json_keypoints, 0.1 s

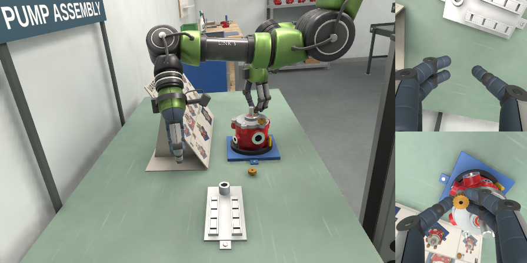R 347 37 977, 0 1 -100, -67 74 0, 15, tips 0 -19 145, 12 13 147, -12 14 146. L 496 399 1002, 0 0 -100, -36 93 0, 30, tips 0 24 145, 12 -23 147, -12 -23 146. Base. Camera 280 959 1319, 26 -87 -41, -97 -24 -9
{"right": {"points": [346.6, 36.5, 1096.9, 358.6, 24.2, 976.8, 334.9, 50.4, 977.0], "thumb": [0.0, -19.0, 144.8], "index": [11.5, 13.3, 146.5], "middle": [-11.5, 13.6, 146.0]}, "left": {"points": [496.6, 399.0, 1122.0, 487.3, 422.6, 1002.1, 505.5, 376.0, 1001.9], "thumb": [0.0, 24.3, 145.2], "index": [11.5, -22.8, 146.6], "middle": [-11.5, -23.0, 146.2]}, "base": [0.0, 0.0, 0.000]}

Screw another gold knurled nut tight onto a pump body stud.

{"right": {"points": [346.6, 37.2, 1097.4, 366.2, 31.7, 977.4, 328.2, 43.2, 977.3], "thumb": [0.0, -22.0, 144.8], "index": [11.5, 15.3, 146.5], "middle": [-11.5, 16.6, 146.0]}, "left": {"points": [496.4, 398.5, 1122.2, 487.1, 422.3, 1002.3, 505.3, 375.6, 1002.1], "thumb": [0.0, 24.4, 145.2], "index": [11.5, -22.6, 146.6], "middle": [-11.5, -23.1, 146.1]}, "base": [-0.1, 0.0, 0.000]}
